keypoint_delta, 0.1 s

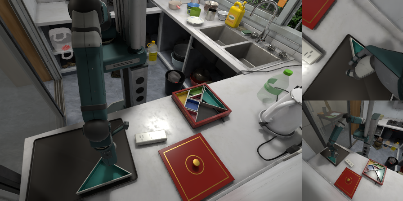R -129 640 270, -13 80 59, 17 60 -78, 17, tips 15 31 124, 21 63 126, 4 63 125. Base. Camera 1494, 4 76 65, 100 -5 0

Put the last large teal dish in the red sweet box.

R481500494530502499520497505t500500500i500500500m500499499
